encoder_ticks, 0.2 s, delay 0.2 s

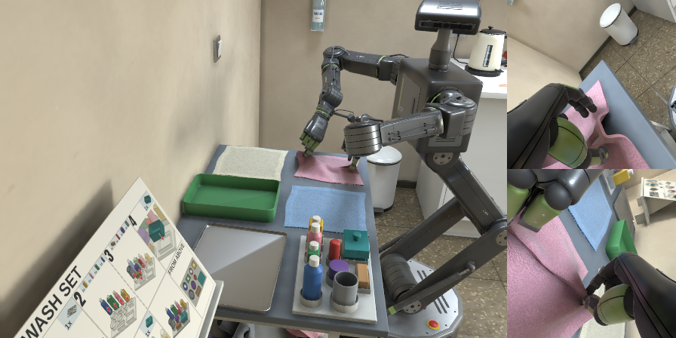R joints 89 51 -107 131 43 -44 13, 413 -92 63, 43 -11 -90, 22 97 -1, 0, tips 16 44 122, 16 60 124, 7 45 63, -10 43 56, -22 42 51. L joints 88 23 -111 134 49 -42 19, 248 -52 37, 20 -6 -98, 22 97 -1, 52, tips 15 -15 124, 24 -82 125, 6 -82 125, -10 -40 65, -21 -39 59. Torso joints 369. Base. Camera 690 1441 818, -5 -88 -47, -100 5 1
3057,2627,831,3534,2535,1543,2198,0,16,44,122,16,60,124,7,45,63,-10,43,56,-22,42,51,3046,2309,784,3568,2605,1571,2268,52,15,-15,124,24,-82,125,6,-82,125,-10,-40,65,-21,-39,59,369,0,0,2048

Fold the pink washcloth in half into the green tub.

3057,2627,831,3534,2535,1543,2198,0,20,74,105,22,28,107,7,45,63,-10,43,56,-21,41,52,3025,2309,775,3558,2581,1573,2266,58,15,-10,124,23,-84,125,6,-84,125,-10,-41,67,-21,-39,60,369,0,0,2048
